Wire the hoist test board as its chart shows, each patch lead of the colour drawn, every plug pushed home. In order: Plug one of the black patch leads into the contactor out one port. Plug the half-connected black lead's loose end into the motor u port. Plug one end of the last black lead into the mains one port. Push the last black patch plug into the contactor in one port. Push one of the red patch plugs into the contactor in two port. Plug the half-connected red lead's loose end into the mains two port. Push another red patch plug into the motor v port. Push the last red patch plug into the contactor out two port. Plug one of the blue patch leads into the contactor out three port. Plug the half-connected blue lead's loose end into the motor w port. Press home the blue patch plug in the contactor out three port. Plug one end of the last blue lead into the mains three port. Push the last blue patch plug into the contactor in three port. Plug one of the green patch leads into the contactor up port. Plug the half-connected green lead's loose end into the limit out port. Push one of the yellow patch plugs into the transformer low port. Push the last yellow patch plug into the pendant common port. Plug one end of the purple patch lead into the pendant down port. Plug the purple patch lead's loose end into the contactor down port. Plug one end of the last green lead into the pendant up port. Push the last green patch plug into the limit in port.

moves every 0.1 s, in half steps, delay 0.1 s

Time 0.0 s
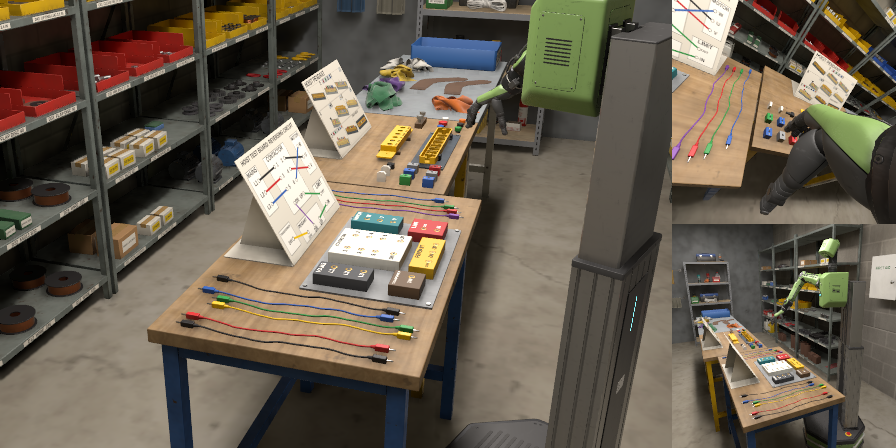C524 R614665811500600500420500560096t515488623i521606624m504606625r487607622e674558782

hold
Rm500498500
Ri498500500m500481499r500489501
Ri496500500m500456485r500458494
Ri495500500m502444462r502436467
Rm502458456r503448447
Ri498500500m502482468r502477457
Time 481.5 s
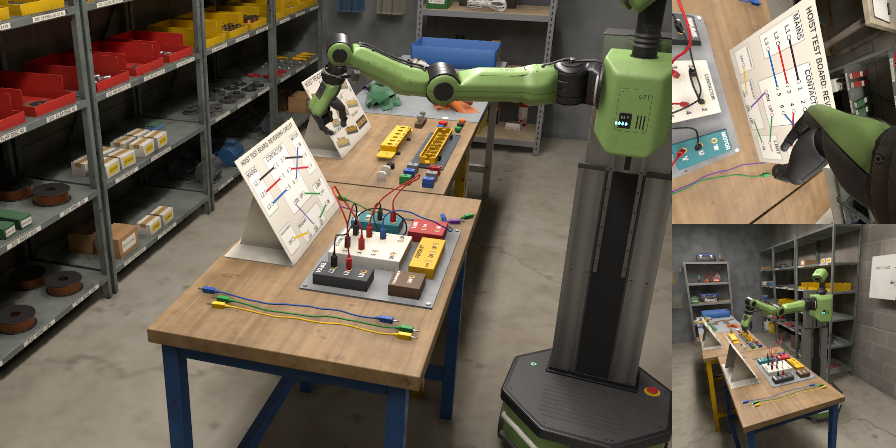C524 R500651765542582539415551485013t515528624i515567626m506544574r490540566e567620760

B551496420
B549496423
B546496428
B542497434
B538497441
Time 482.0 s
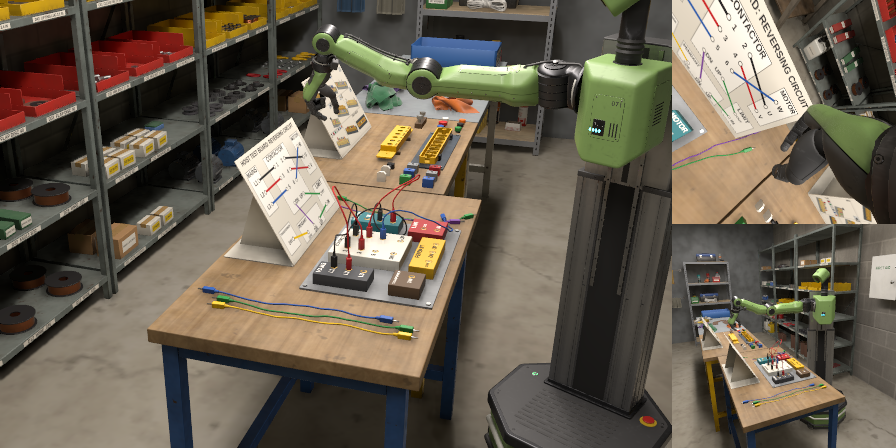C524 R497651800552582525414551510013t515528624i515567626m506544574r490540566e560620775

B533498448
B528498457
R499500498 B522499467
B516499476
R501498497 B509499485
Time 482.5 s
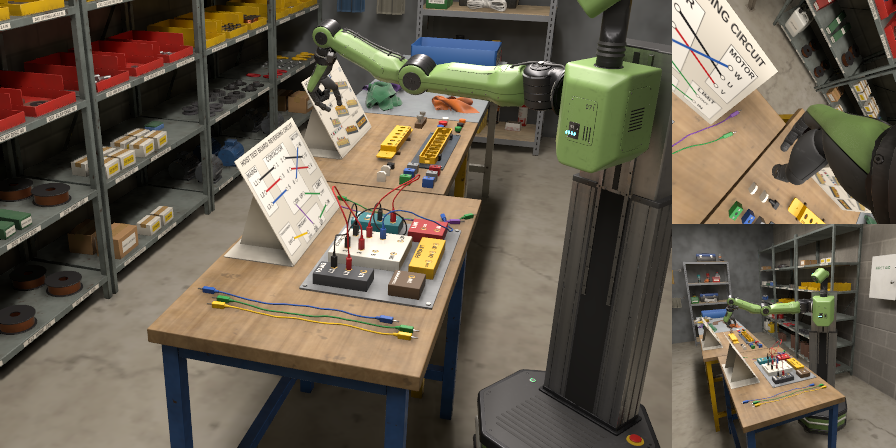C524 R499652819555582517417551524013t515528624i515567626m506544574r490540566e557620783

R501498497
hold
R502498499
hold
hold
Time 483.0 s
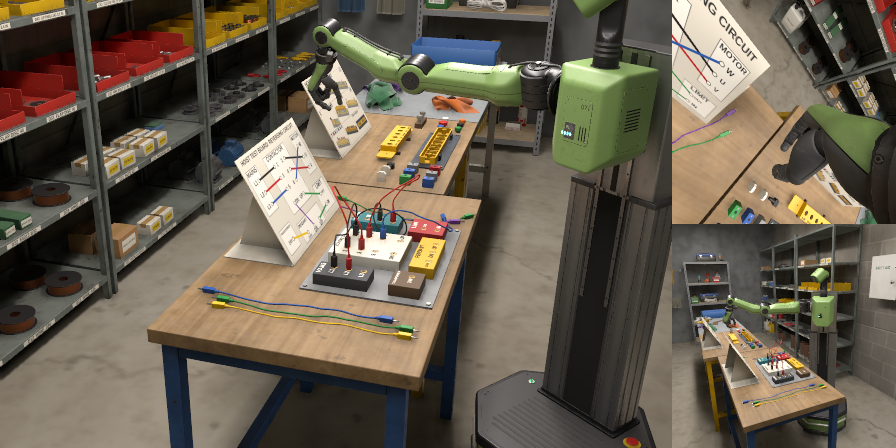C524 R500651821555582516417551525013t515528624i515567626m506544574r490540566e557620784

hold
hold
hold
hold
hold
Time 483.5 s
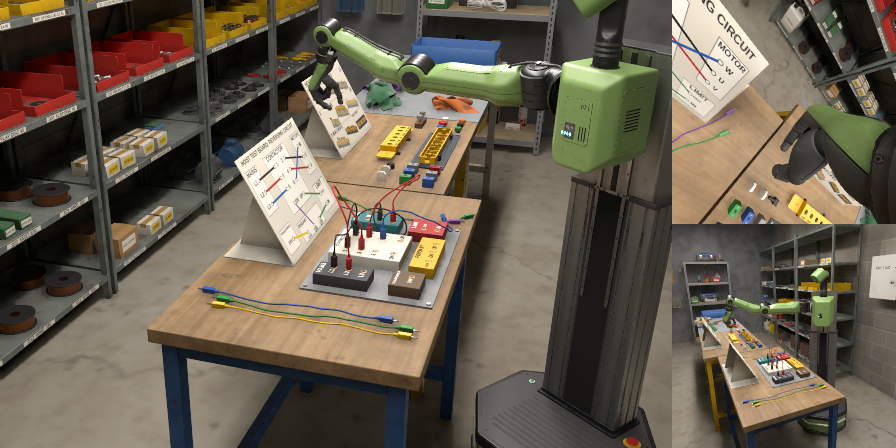C524 R500651821555582516418551525013t515528624i515567626m506544574r490540566e557620784

E512504
E539512
E572523
E595531
E599532
E581526
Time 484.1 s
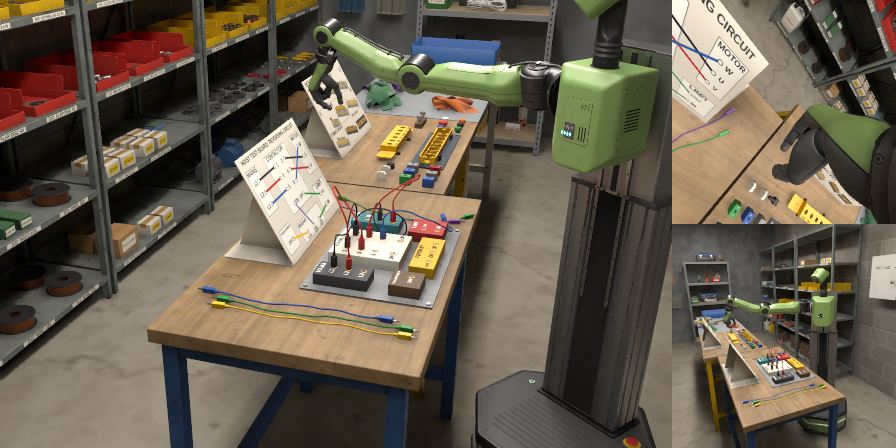C524 R500651821555582516418551525013t515528624i515567626m506544574r490540566e557620784

hold
hold
hold
hold
hold
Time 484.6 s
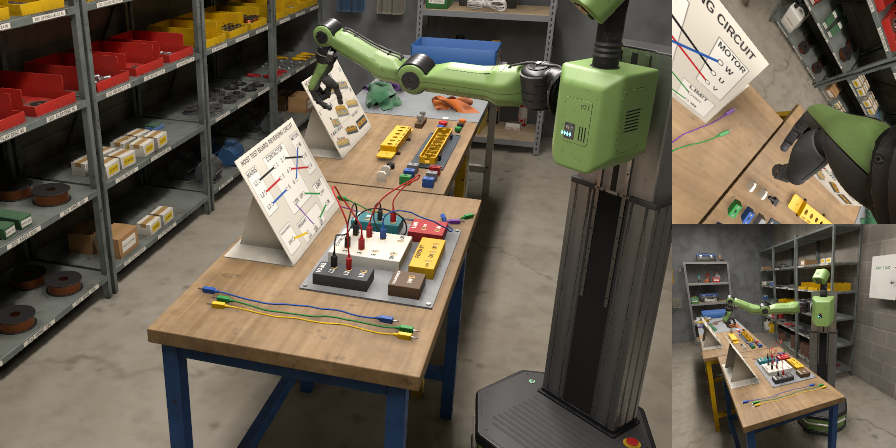C524 R500651821555582516418551525013t515528624i515567626m506544574r490540566e557620784

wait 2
R500498500
R500492500e500492500
R500482500e500482500
R500472500e500472500
R502464498e500464500
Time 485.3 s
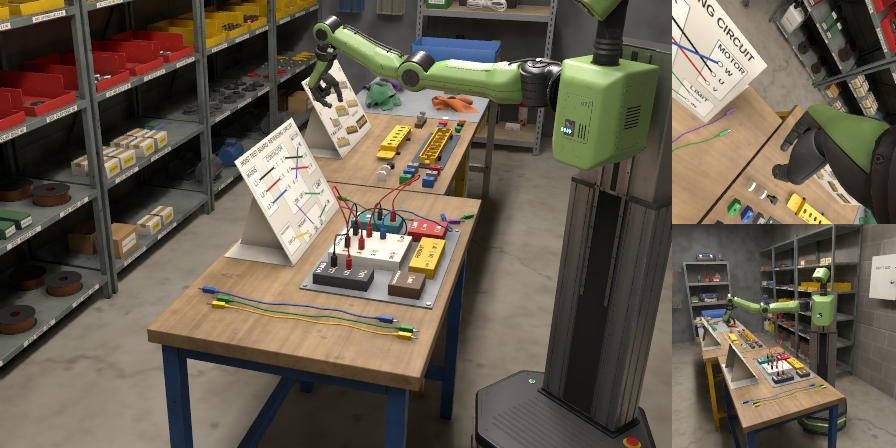C524 R500648821555582516418551525013t515528624i515567626m506544574r490540566e557617784

R500454498e500460500
R500446500e500454500
R500444500e500452502
R500448500e500454500
R500450500e500454500
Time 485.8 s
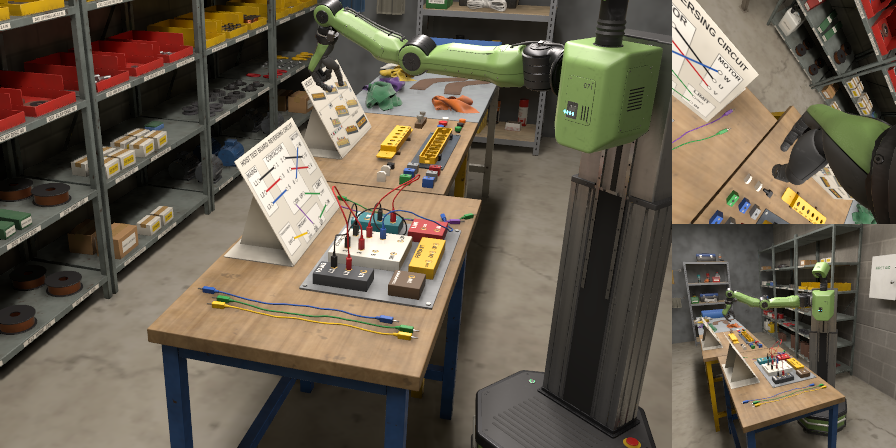C524 R500635821555582516417550525013t515528624i515567626m506544574r490540566e557605784

R498452500e500454500
R498454500e500454500
R498450500e500454500
R500450500e500454500
R500452500e500454500
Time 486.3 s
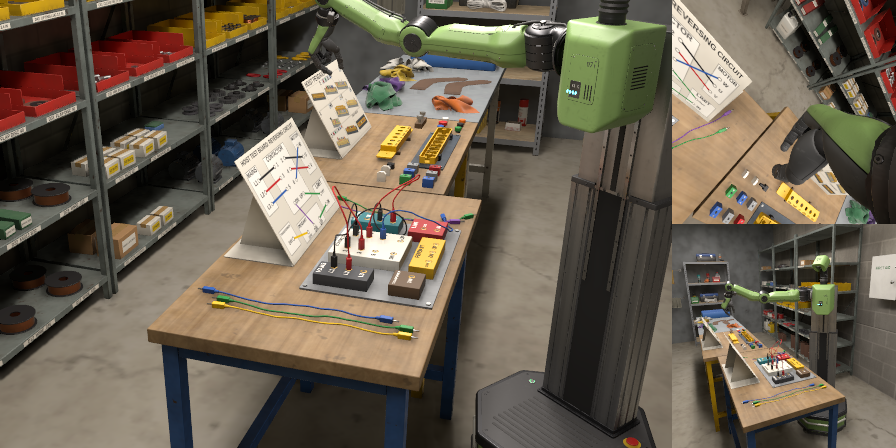C524 R500622821555582516417550525013t515528624i515567626m506544574r490540566e558592784

R500454500e500454500
R498454500e500454500
R498452500e500454500
R500452500e500454500
R500452500e500454500
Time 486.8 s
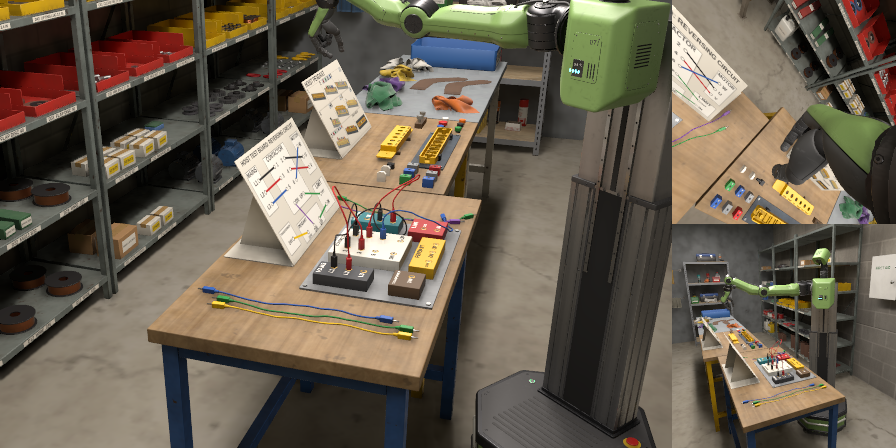C524 R500610821555582516417550525013t515528624i515567626m506544574r490540566e558580784

R500452500e500454500
R498452500e500454500
R498452500e500454500
R500454500e500454500
R500458500e500456500
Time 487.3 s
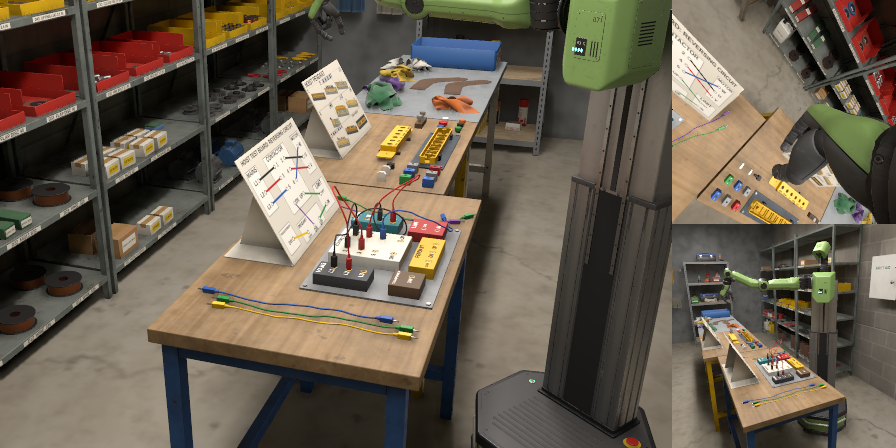C524 R500597821555582516417550525013t515528624i515567626m506544574r490540566e558567784

R500468500e500460498
R500478500e500472498
hold
R500496498
hold
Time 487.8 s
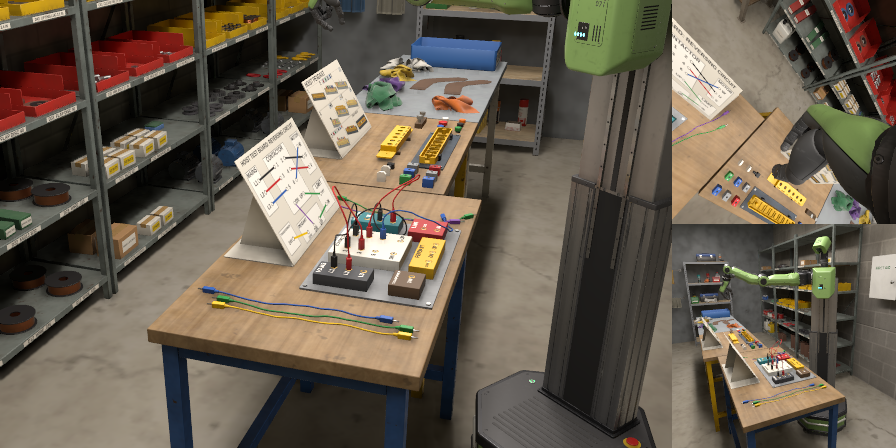C524 R500593821555582516418551525013t515528624i515567626m506544574r490540566e557561784

hold
hold
R500510496502494496500
R499522490505488490500
R499534486505482486500
R499542484505478482500
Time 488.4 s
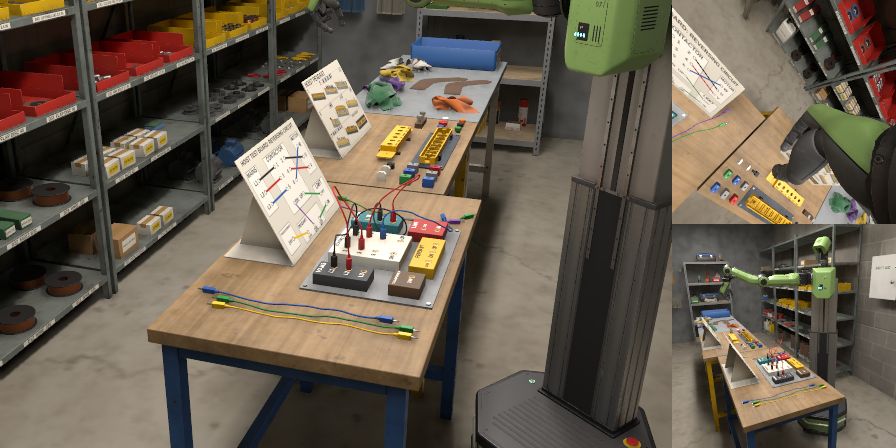C524 R500596820558579520418554522013t515528624i515567626m506544574r490540566e557564783

R501550480505474480500
R503556480505472478500
R505558482505470478500
R507558482505470476500
R509558483505472476500
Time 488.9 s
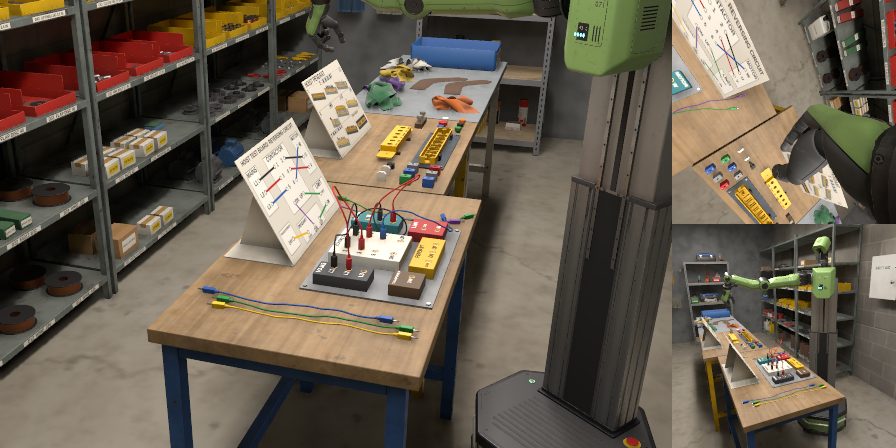C524 R501609816564566539427568505013t515528624i515567626m506544574r490540566e555571778

R511560483505472476500i500499500
R513560487503472476500
R515560487503472476500
R517562489503472476500
R519562489503472476500i500499500
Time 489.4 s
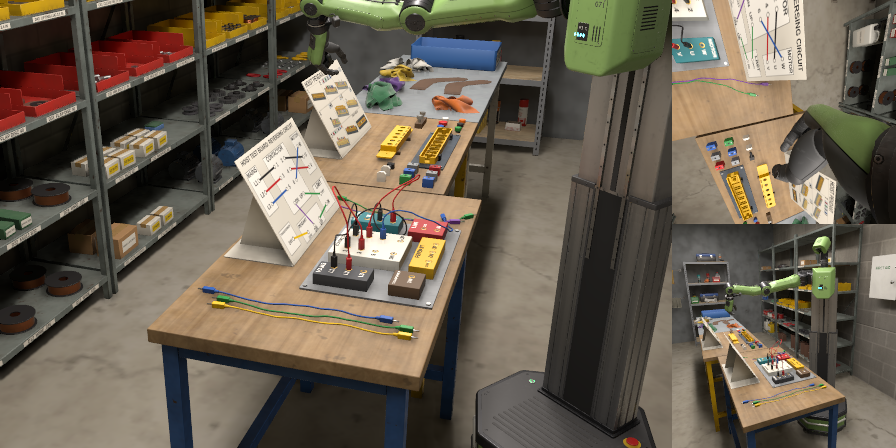C524 R504625813564550559444582491012t515528624i515566626m506544574r490540566e556581774

R523562489502472474500
R523562489502472474500
R525562491501474476500
R528562494501474476500
R530564494500474474500
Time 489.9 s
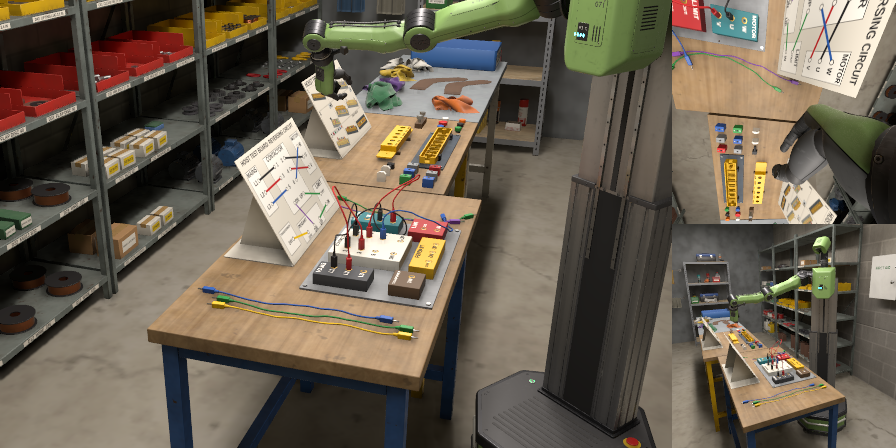C524 R510641812557535575467593482012t515528624i515566626m506544574r490540566e559592771

R532564494500474474500
R534562496500474474500
R538562496500474474500t501501500i500499500
R540562498500474474500
R542564499498474474500
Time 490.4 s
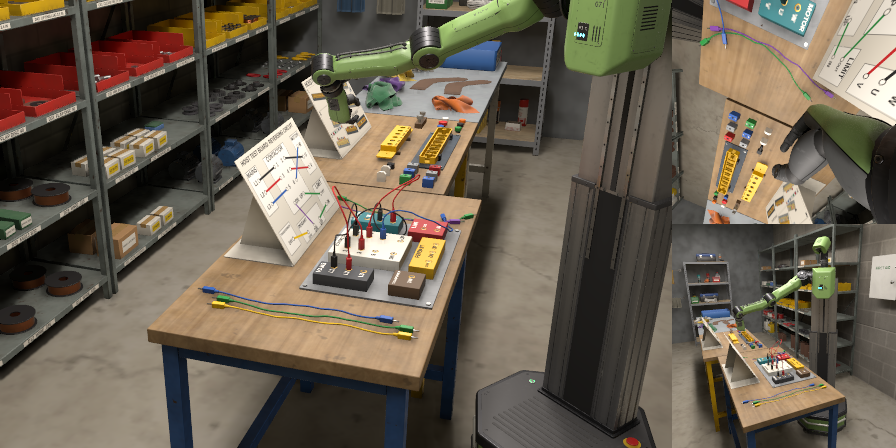C524 R519657811544522587496597477012t515528624i515565626m506544574r490540566e564604769

R544562499498476474500
R548562499498476474500t500501500
R550560499498476472500
R552560501496476472500
R556560501496476474500
